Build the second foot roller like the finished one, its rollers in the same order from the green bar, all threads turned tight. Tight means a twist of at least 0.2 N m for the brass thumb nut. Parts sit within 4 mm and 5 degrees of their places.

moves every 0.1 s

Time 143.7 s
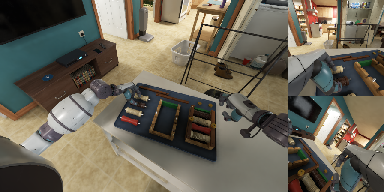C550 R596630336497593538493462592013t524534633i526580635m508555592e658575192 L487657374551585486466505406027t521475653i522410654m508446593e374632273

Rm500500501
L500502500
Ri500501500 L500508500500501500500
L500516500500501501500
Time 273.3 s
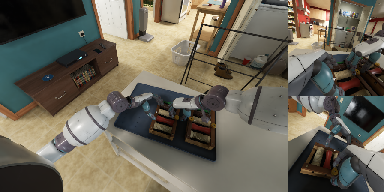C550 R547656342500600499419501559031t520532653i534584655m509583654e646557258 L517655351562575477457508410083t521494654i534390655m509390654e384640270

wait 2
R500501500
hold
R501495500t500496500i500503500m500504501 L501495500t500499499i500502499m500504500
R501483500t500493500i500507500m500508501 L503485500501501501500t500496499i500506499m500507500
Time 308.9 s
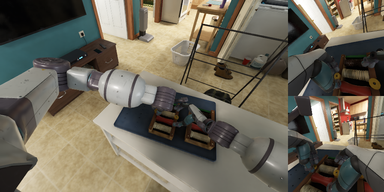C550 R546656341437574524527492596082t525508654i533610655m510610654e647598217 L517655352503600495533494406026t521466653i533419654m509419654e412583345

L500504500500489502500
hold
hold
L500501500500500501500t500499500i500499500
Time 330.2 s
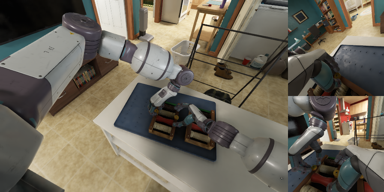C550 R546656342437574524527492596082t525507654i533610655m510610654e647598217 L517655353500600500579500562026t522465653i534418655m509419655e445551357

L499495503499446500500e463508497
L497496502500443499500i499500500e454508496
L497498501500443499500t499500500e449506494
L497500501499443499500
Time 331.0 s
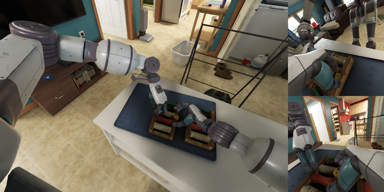C550 R546656341437574524527492596082t525507654i533610655m510610654e647598217 L516653353498600500437499578025t521465653i533419655m509419655e406553350

L499499498500453498500e462483486
L500500498500459498500
L501500499500466498500
L501501498500472499500e490484496
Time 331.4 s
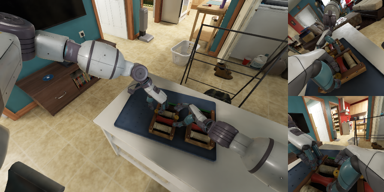C550 R546657342437574524527492596082t525507654i533610655m510610654e647598217 L516653353499600499404499528025t521465653i533419655m509419655e395545347

L500500499500477499500e491492496
L500500499500480499500e488504494
L500502499500481499500e487513493
L501503499500480500500
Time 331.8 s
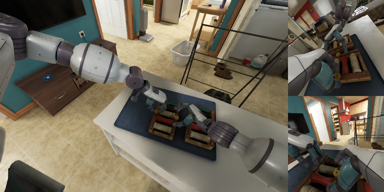C550 R546657342437574524527492596082t525507654i533610655m510610654e647598217 L516654352500600499400500497025t521465653i533419655m509419655e391545345

L500506500500480500500
L501508500501482500500
L500507501501486499500
hold
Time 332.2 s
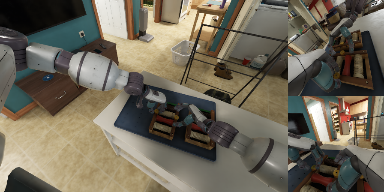C550 R546657342437574524527492596082t525507654i533610655m510610654e647598217 L516656352500600499404499472025t521465653i533419655m509419655e387554342

L500501501
L501500500500500500500
L501501500
Lt500497500i500504500m500504500
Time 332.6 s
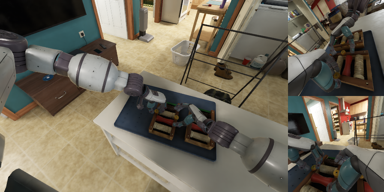C550 R546657342437574524527492596082t525507654i533610655m510610654e647598217 L516656352500600500404500470025t521465653i533419655m509419655e386555341

L500502501t500495500i500505500m500505500
L500503501501501500500i500505500m500505500
L500502500501502500500t500496500m500500499
L500501500500503500500t501500500i500501500m500501500
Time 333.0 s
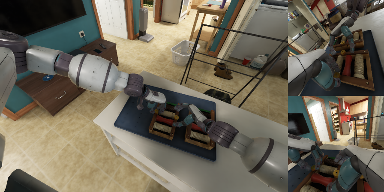C550 R546657342437574524527492596082t525507654i533610655m510610654e647598217 L516657352500600501404500472018t521461653i534422655m509423655e387555342

L500501500500503500500t501488496i499507498m500507497
Lt503475491i498514495m499514494
Lt504466486i497518493m499518492
hold
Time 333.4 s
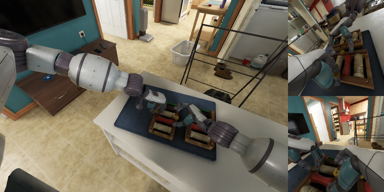C550 R546657342437574524527492596082t525507654i533610655m510610654e647598217 L516657352500600501403500474014t522459652i533424654m508425654e387554342

Lt503468487
Li498517494
L500501500499506500500
L500502500499516501500
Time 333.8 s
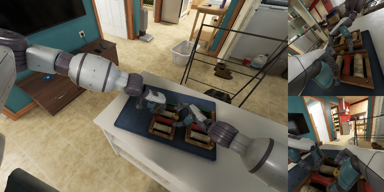C550 R546657342437574524527492596082t525507654i533610655m510610654e647598217 L516657352500600500403500477013t522458652i534424654m509425654e388553342

L501502500500522500500t503471488i497516494m499514493e521468513
L501502501500522500500t502477492i497512496m500511496
L500502501500521501500t503473490i497514495m500513495e512493506
L500502501500522501500t503470488i497516494m500514494e503515501
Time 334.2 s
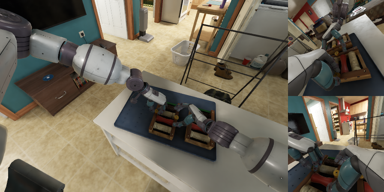C550 R546657342437574524527492596082t525507654i533610655m510610654e647598218 L516657353500600501400500507013t522458652i534425654m509425654e394544346

L500502501499524500500t503468487i497517494m499515493
L500502501499525500500
L500502500499524500500
L501502500499516500500
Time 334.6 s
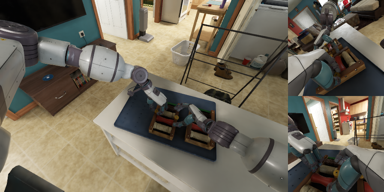C550 R546656342437574524527492596082t525507654i533610655m510610654e647598217 L516657353500600500408500540012t523458652i535424655m508426654e395552346

hold
hold
Lt500469487m500513494
L500502499500501500500
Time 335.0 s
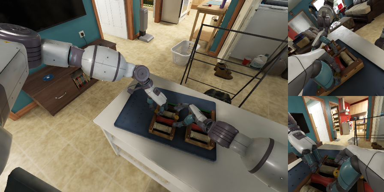C550 R546656342437574524527492596082t525507654i533610655m510610654e647598217 L516657353500600500411500545012t524458653i535424655m508426654e396553346

L500502500500506500500e504500502
L500502500500512501500
L500502500500515501500
L500502500500514501500
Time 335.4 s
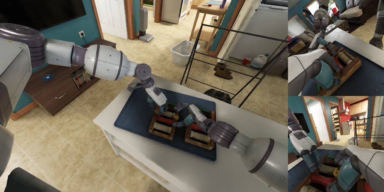C550 R546656342437574524527492596082t525507654i533610655m510610654e647598217 L516657353500600500417500556013t524458652i535424655m509426654e399554347

L499502499500509500500
Lt498470487m499512494
hold
hold
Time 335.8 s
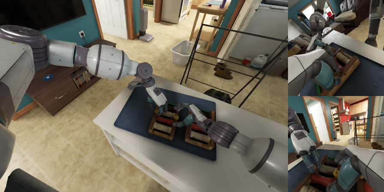C550 R546656341437574524527492596082t525507654i533610655m510610654e647598217 L516657353500600500422500562012t524458652i535424655m508426654e400555348

L500502500500507501500
L500501500500513501500t498469487i496518493m500513494
L500501500500515501500
L500501500500514500500e513502504
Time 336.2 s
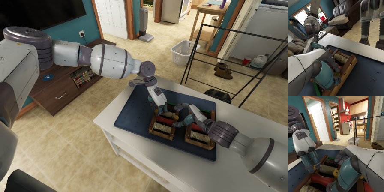C550 R546656341437574524527492596082t525507654i533610655m510610654e647598217 L516657353500600500432500573012t524458652i534423655m508426654e403556349

L500501500500510500500
hold
Lt496469487i497520492m500512494
hold
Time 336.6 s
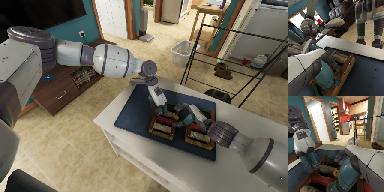C550 R546657342437574524527492596082t525507654i533610655m510610654e647598217 L516657353500600501436500577012t525458652i534423655m508427654e405557350

L499501500499502500500
L499501500499507500500
L500500500500512500500
L500500500500515501500t495469487
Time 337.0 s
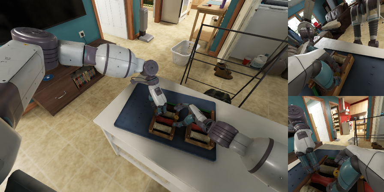C550 R546657342437574524527492596082t525507654i533610655m510610654e647598217 L516657353500600500445500583012t525458652i535424655m508427654e407558350

L500500500500515501500
L500500500500510500500
hold
Lt493469487
hold
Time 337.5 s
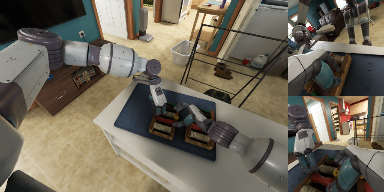C550 R546657342437574524527492596082t525507654i533610655m510610654e647598217 L516657353500600500453500588012t525458652i535423655m508427654e410558351

L499501500500502500500
L499501500500507500500e508497503
L499500500500513501500
L500501500500516501500
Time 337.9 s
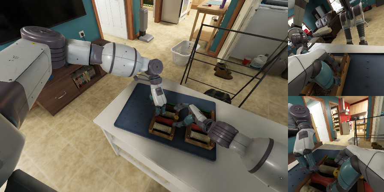C550 R546657342437574524527492596082t525507654i533610655m510610654e647598217 L516657353500600501463499593013t524458652i535423655m508427654e413557352

L500501500500515500500
L499501499499510500500
Lt512473489i496520493m500510495
Lt512482494i497515495m500509497
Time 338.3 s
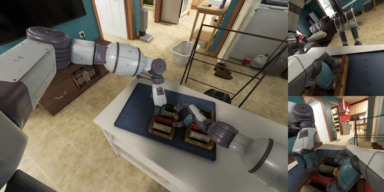C549 R546657342437574524527492596082t525508654i533610655m510610654e647598218 L517656353501600500473500596000t512446648i534427654m509432651e416558353

L497504503500501501500t512483494
Lt509487496i497511497m499507498
L496504503500499501500t502496499i499504499m499502499
L496504503500497501500t499500499i500500499m500500499
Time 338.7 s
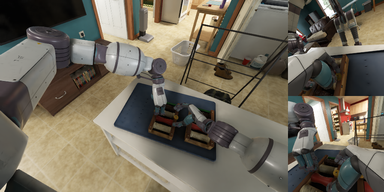C549 R546657342437574524526492596082t525508654i533610655m510610654e647598218 L517656353501600500473501596000t512446648i534426654m508431652e416558353

L497504503500495501500t500501499i500500499m500499499
L497504503500494501500t500502500i500500499
L497503502500492501500i500499500m500499500
L497503502500491500500t501505501i500498500m500498500e491497498
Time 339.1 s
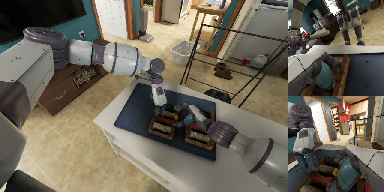C550 R546657342437574524526492596082t525507654i533610655m510610654e647598218 L517656353500600500464500593000t511447647i535424654m508429651e414558352

L497501502500491500500t504513503i500494500m501493501
L496499503499488500500t508519505i499493500m501490502
L496497502499472501500t511521506m501489503
L497495501500455500500t509515504i499499501m500494502e458489487
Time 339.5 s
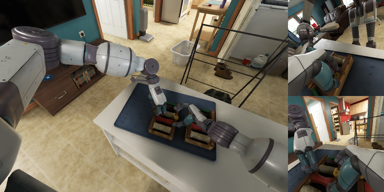C550 R546657341437574524527492596082t525507654i533610655m510609654e647598217 L515655353499600499438500579028t520466653i534417654m509418654e407557350

L498494499500451500500t503503501m500499501e457483486
L499495499500456499500t499497500i500502500e467482488
L501497499500463499500e477481491
L502498500500469499500i500501500
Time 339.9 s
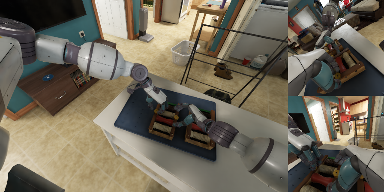C550 R546657342437574524527492596082t525507654i533610655m510610654e647598217 L515654353499600499405499530027t521466653i534419654m509418654e394549346

L501500499500473499500t500499500
L501503499500476499500
L501504499500479499500e492501496
L501506499500483499500e490513495
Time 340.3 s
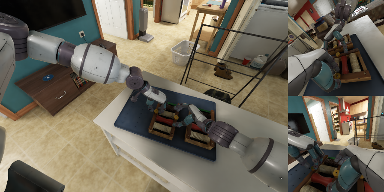C550 R546657342437574524527492596082t525507654i533610655m510610654e647598217 L515655352499600499400499498026t521465653i534419655m509418654e392545345

L500508500500486499500e491516495
hold
L501501501501497500500
hold
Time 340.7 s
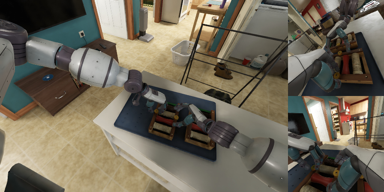C550 R546656341437574524527492596082t525507654i533610655m510610654e647598217 L516656352500600499401500488026t521465653i534419655m509418654e389548344

hold
L501502501t500498500i500502500m500501500
L501503500t500495500i500505500m500505500
L500503500501502500500t500495500i500505500m500508500
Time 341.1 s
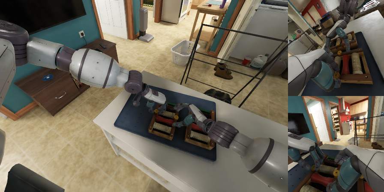C550 R546656341437574524527492596082t525507654i533610655m510610654e647598217 L516657352500600500401500488021t521463653i534422655m509421654e390549344

L500502500501503500500t500495500i500506500m500505500
L500501501500503500500t500495500i500501500m500499500
L500501501500503500500t501494498i499504498m500503498
Lt502481494i498510497m499510496
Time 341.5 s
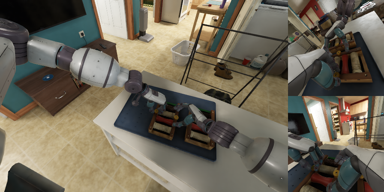C550 R546656342437574524527492596082t525507654i533610655m510610654e647598217 L516657352500600501400500492016t522460653i534423655m509423654e390548344

Lt502476491i498514496m499514495
Li498513496m499512495
Lt502476491i498513495m499512495
L500501500499501500500
L500501500499507501500i498512496
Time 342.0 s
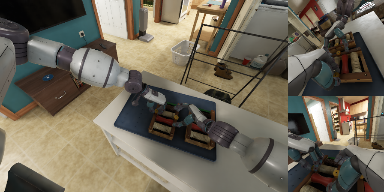C550 R546656342437574524527492596082t525507654i533610655m510610654e647598217 L516657352500600500400500493013t521458653i534425654m508425654e390548344

L500501501500514501500
L500501502500518500500
L500501501500519500500e508502503
L500501501500520500500t500475491i497514495m500512495
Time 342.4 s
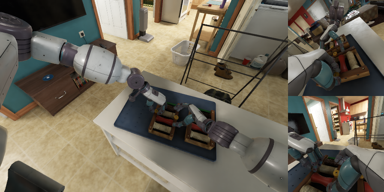C550 R546656342437574524527492596082t525507654i533610655m510610654e647598217 L515657353500600500401500516012t524458653i535425655m508426654e394546346

L501501501500520501500t499472489i497516494m500513494
L500501500500519501500t498469487i496518493m500513494
L500501500500518500500t496468486i496520492m500513494e507511503
L500501500500512500500
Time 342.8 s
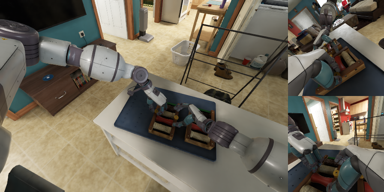C550 R546657342437574524527492596082t525507654i533610655m510610654e647598217 L516657353500600500409500541011t529457652i534423655m507428653e396551346

L500501499500506500500t493468487m501511495
hold
Lt491469486m501510495
Lt493477492i498516495m500507497
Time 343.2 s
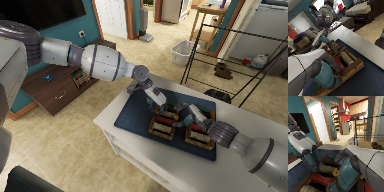C550 R546656341437574524527492596082t525507654i533610655m510609654e647598217 L516657353501600500411501545011t530457653i534423655m508429653e397551347

L499501498500498501500t497492498i499506499m500503499
L499501498500495500500t500501500i499500500m499500500
L499501498500489500500i499499500m500499500
R501504500 L499500498500485500500
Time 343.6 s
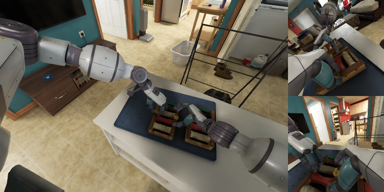C550 R546656341437574524526492596082t525507654i533610655m510609654e647598217 L516657353500600500406500534015t530460653i533421655m507427654e395550346

R501500500 L499499499500487500500t500500499i500499500m501499500e497486499
R501496500 L499498499500491500500t500502499i500497499m500497499
R501496500 L500498499500495500500t497507500i500494499m501492500
Rt499499500 Lt494510501i500494499m501489500
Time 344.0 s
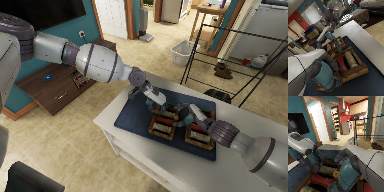C550 R546655341437574523527492596082t521507653i533610655m509610654e647597217 L516657352500600500403500523023t528463652i533417654m508422653e394546346

Lt493507501i500497500m502490501
Rt500499500 Lt495503500m501496500
R500500500 Lt497500500i500501500m500500501
Li500501500
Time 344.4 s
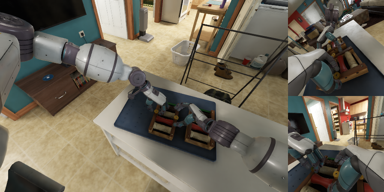C550 R546655341437574524527492596083t521506653i533610655m509610654e647597217 L516657352500600500403500523032t522468653i533415655m509415654e394546346

R500495500 L500495500t499504500i500497500m500497500
R500485500e505490503 L500486500t499507500i500493500m500493500
R503474498e509482501 L497476500500498500500t499510500i500490500m500490500
R508467494e512477496 L493470500500495500500t500511500i500489500m500489500
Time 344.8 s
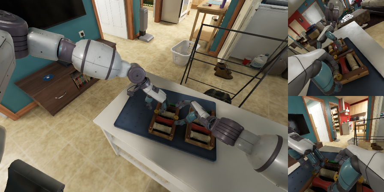C550 R547648341437574524527492596083t521506653i533610655m509610654e649593217 L515650352500600500402500521048t521476653i534408655m509408655e392543345

R516467487e515472485 L485469502500488500500
R527471480e518466473 L475473502499479500500e464487479
R533474476e518463466 L468476503499472500500e455495472
R532477474e516464464 L465480503499470500500
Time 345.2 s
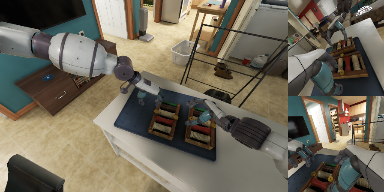C550 R558636333437574524527492596083t521506653i533610655m509610654e656580208 L504638354500600499401500489059t521482653i534402655m509402654e379537337

R527480479 L467480504500472500500
R521487485 L471482504500474500500
R513492492 L477486504500479500500
R506497497 L483491503500485501500
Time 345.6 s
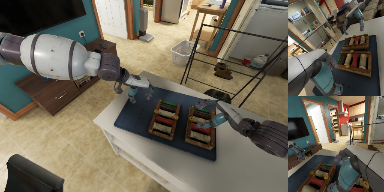C550 R566630327437574524527492596083t521506653i533610655m509610654e659570197 L493631355501600500410501457059t521482653i534402655m509402654e364538326

L490495502500491501500
L496498501
L499499501500499500500
L500500500
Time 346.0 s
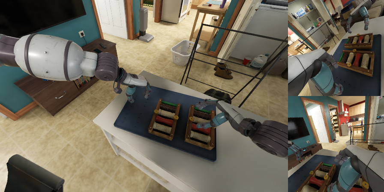C550 R566630327437574524527492596083t521506653i533610655m509610654e659570197 L491630356500600500413500452059t521482653i534402655m509402654e361539323

hold
hold
hold
hold
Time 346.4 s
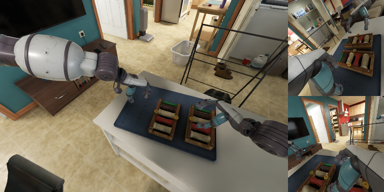C550 R566630327437574524527492596083t521506653i533610655m509610654e659570197 L491630355500600500412500452059t521482653i534402655m509402654e361539323

hold
hold
hold
hold
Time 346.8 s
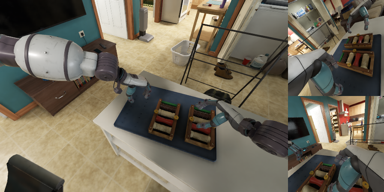C550 R566630327437574524527492596083t521506653i533610655m509610654e659570197 L491630355500600500412500452059t521482653i534402655m509402654e361539323

done
